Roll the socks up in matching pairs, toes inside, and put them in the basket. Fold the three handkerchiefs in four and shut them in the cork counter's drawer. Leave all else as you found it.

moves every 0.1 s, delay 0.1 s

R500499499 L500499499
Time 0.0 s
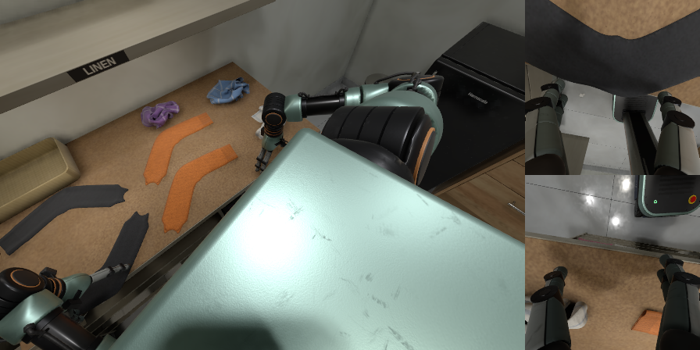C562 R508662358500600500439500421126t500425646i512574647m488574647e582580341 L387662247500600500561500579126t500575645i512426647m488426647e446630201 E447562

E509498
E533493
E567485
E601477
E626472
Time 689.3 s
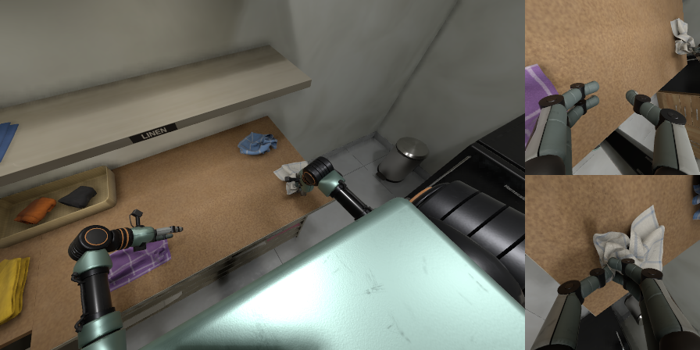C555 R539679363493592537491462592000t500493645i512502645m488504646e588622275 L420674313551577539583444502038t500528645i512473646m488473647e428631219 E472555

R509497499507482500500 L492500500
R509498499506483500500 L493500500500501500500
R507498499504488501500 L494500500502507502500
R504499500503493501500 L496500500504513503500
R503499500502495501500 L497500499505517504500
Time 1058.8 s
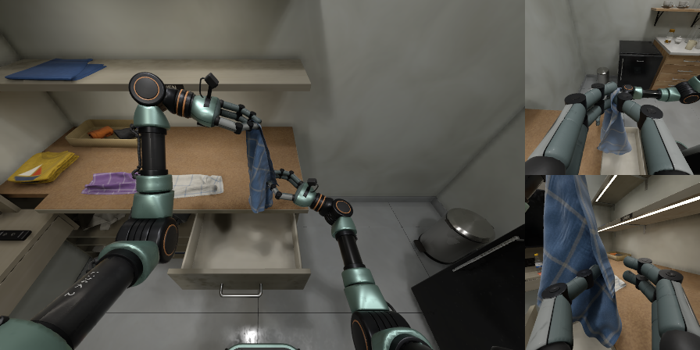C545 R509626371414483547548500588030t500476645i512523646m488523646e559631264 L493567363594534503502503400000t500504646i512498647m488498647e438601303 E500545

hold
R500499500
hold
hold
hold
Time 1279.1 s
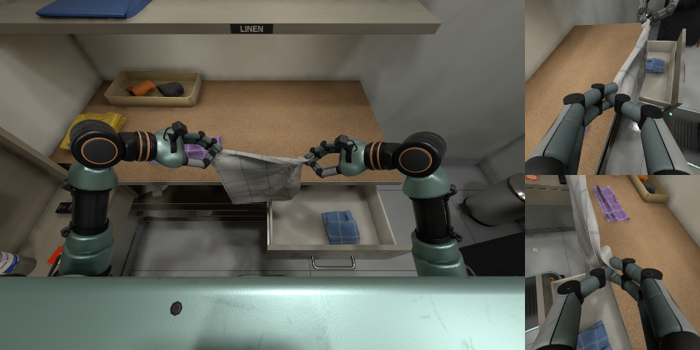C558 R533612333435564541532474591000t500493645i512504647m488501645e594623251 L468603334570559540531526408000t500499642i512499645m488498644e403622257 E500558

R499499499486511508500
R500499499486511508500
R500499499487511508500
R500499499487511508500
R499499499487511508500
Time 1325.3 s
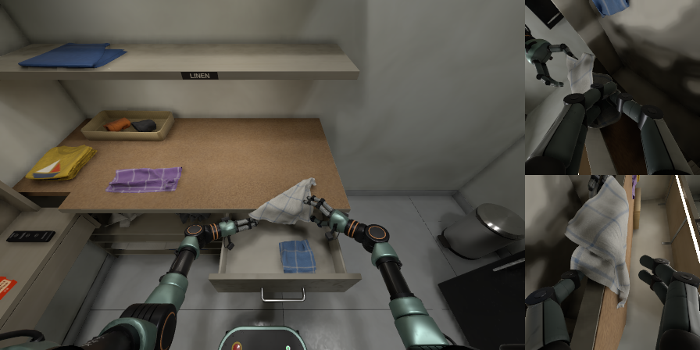C548 R544666356426524563481403516076t500453645i512546647m488546646e582631241 L490685355587524542455572552000t500504646i512497647m488496648e438631262 E500548

R500493494
R499493495
R499493495
R500492495
R500492495
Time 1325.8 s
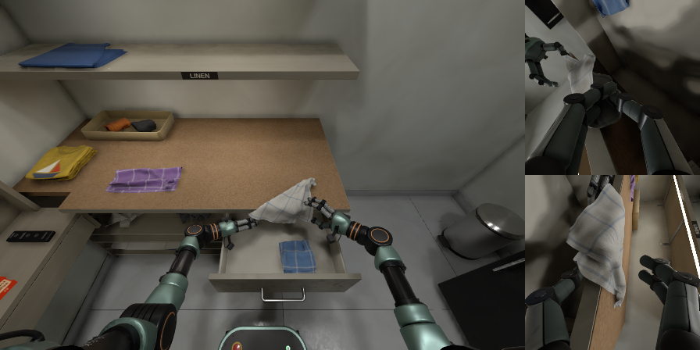C548 R544663353426524563481403516076t500453645i512546647m488546646e583630238 L490685355587524542455572552000t500504646i512497647m488496648e438631262 E500548

R500493496
R500494497
R499494498
R499494498
R499494498
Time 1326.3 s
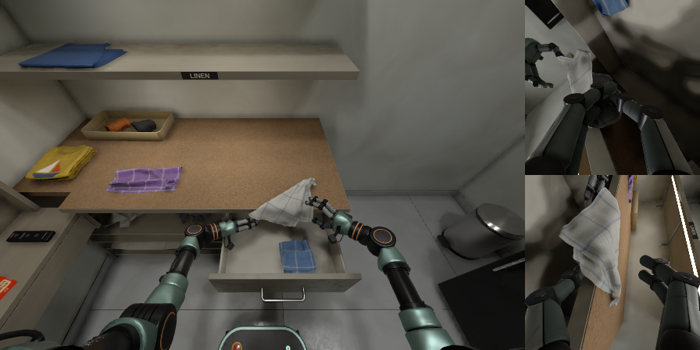C548 R544660352426524563482403516076t500453645i512546647m488546646e585630237 L490685355587524542455572552000t500504646i512497647m488496648e438631262 E500548

R500495498
hold
R500498499
hold
hold
R497500500
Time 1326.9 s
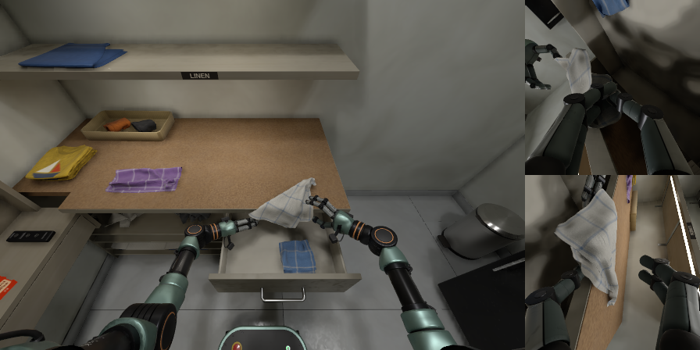C548 R544659351426524563482403516076t500453645i512546647m488546646e585630236 L490685355587524542455572552000t500504646i512497647m488496648e438631262 E500548

R494500501
R493500502
R493500502
hold
hold
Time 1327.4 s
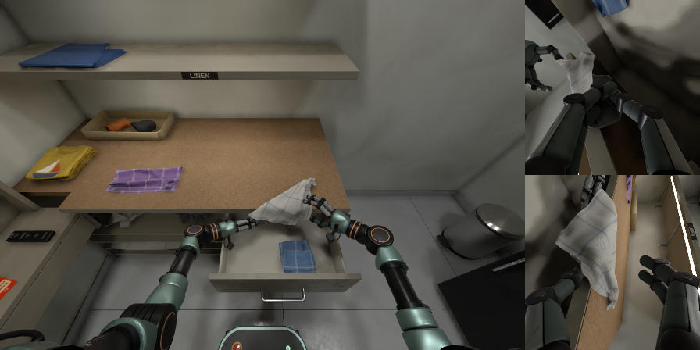C548 R542659352426524563482403516076t500453645i512546647m488546646e583631237 L490685355587524542455572552000t500504646i512497647m488496648e438631262 E500548

hold
R501501499
R503504500
R504506500
R504506500
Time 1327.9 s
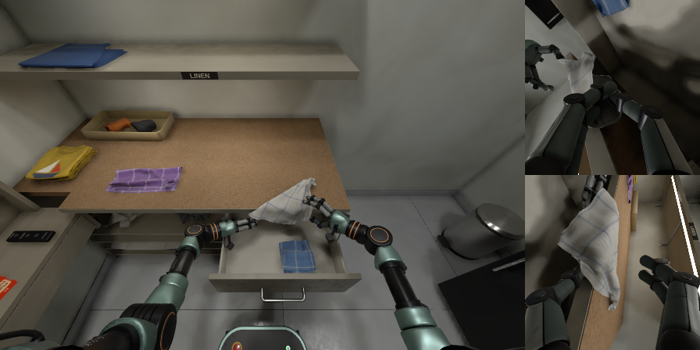C548 R542660353426524563482403516076t500453645i512546647m488546646e583631237 L490685355587524542455572552000t500504646i512497647m488496648e438631262 E500548

R504506500
R503506500
R502506501
R501505503
R500505505
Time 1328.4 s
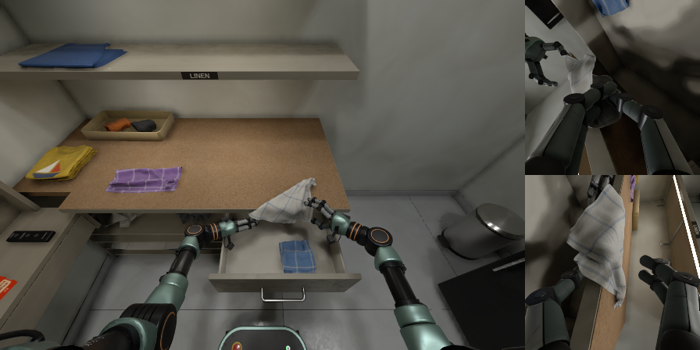C548 R544664354426524563482403516076t500453645i512546647m488546646e583631240 L490685355587524542455572552000t500504646i512497647m488496648e438631262 E500548

R500506505
R500506505
R501505505
R500503506
R499502506
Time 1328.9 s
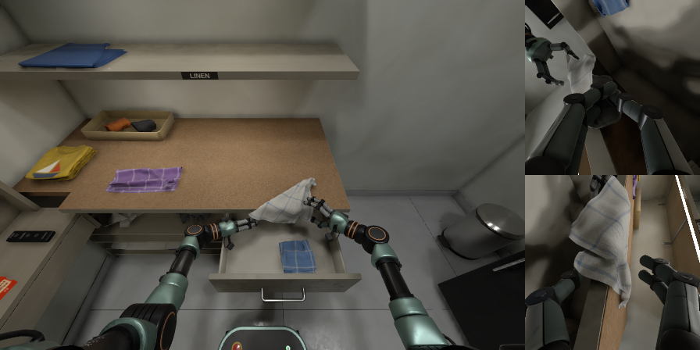C548 R545667356426524563482403516076t500453645i512546647m488546646e581631243 L490685355587524542455572552000t500504646i512497647m488496648e438631262 E500548

R499502507
R499501507
R499501507
R498500507
R497499505
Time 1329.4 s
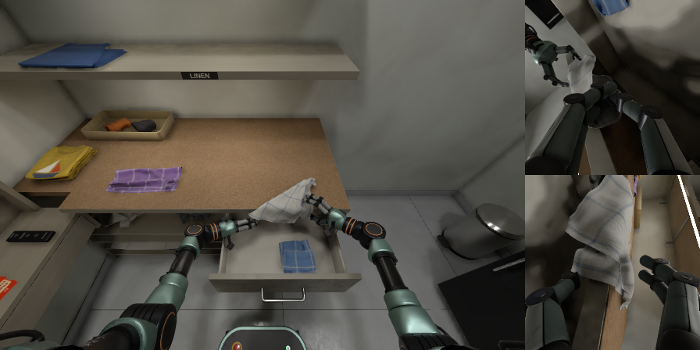C548 R544669360426524563482403516076t500453645i512546647m488546646e580631247 L490685355587524542455572552000t500504646i512497647m488496648e438631262 E500548

R496497501
R495496500
R495496500
R494496500
R495496499
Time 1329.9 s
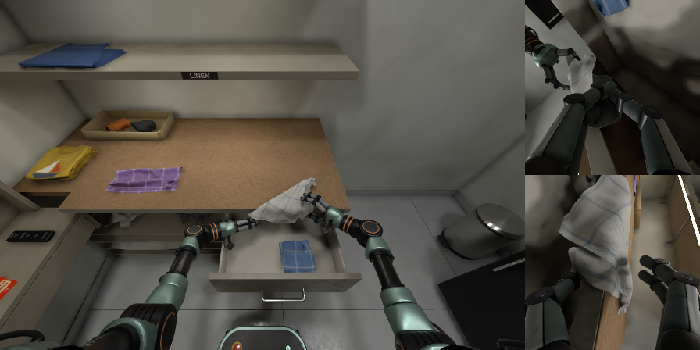C548 R542668362426524563481403516076t500453645i512546647m488546646e578631249 L490685355587524542455572552000t500504646i512497647m488496648e438631262 E500548

R496497496
R498497493
R499497491
R500498491
R500498491
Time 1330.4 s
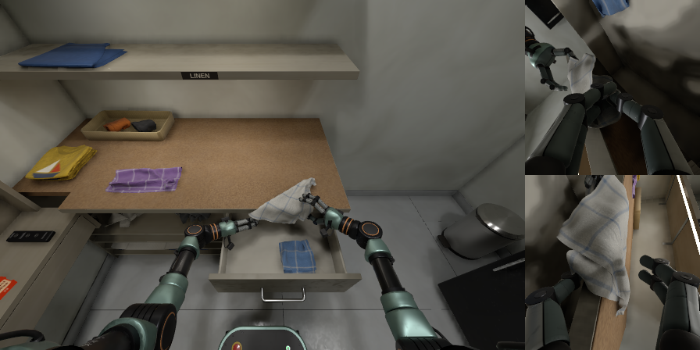C548 R541666359426524563481403516076t500453645i512546647m488546646e578632245 L490685355587524542455572552000t500504646i512497647m488496648e438631262 E500548

R500498491
R500497491
R500497492
R500496493
R501493494
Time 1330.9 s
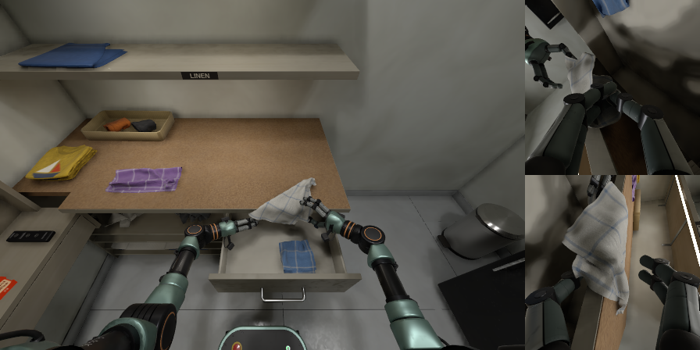C548 R541666355426524563481403516076t500453645i512546647m488546646e579632242 L490685355587524542455572552000t500504646i512497647m488496648e438631262 E500548

R501493494
R501493495
R501493495
R501492495
R501493496
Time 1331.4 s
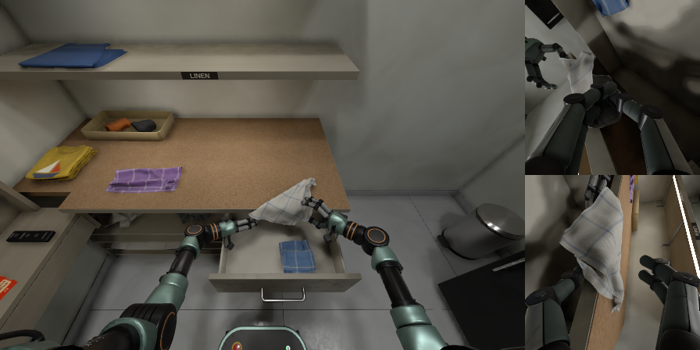C548 R541662353426524563482403516076t500453645i512546647m488546646e581631238 L490685355587524542455572552000t500504646i512497647m488496648e438631262 E500548

R502494497
R502495498
R502494498
R502494498
R502494498
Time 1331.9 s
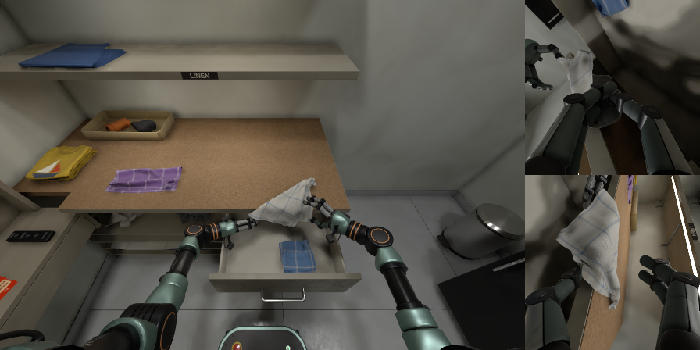C548 R543660352426524563481403516076t500453645i512546647m488546646e583630237 L490685355587524542455572552000t500504646i512497647m488496648e438631262 E500548

hold
hold
hold
R500500499t500505500i500495500m500495500
R500501499
R500502499t500505500m500495500
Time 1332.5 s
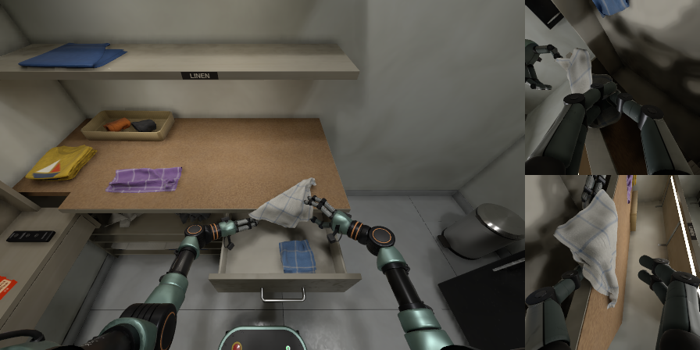C548 R543659351426524563481403516072t500455645i512544647m488544646e584630236 L490685355587524542455572552000t500504646i512497647m488496648e438631262 E500548

R500502499t500505500i500495500m500495500
R500502499t500505500i500495500m500495500
R500502498t500505500i500495500m500495500
R500502498t500505500i500495500m500495500
R500503499t500505500i500495500m500495500
